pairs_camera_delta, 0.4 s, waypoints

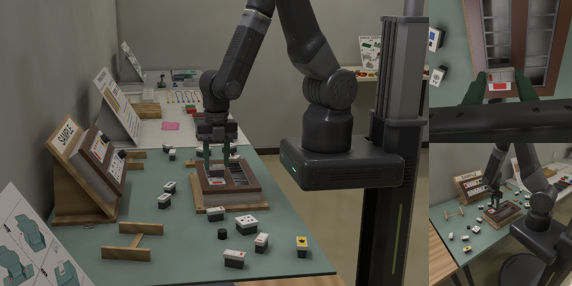R 6 57 1323, 1 96 28, 99 -5 16, 44. Base. Camera 544, -1 -96 -29

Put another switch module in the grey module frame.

position x=-4 y=+0 z=+4 rotation rx=+0.3 ry=+2.6 rz=+0.8 grip=-10 | base forward=+0 left=+0 turn_left=+0.0
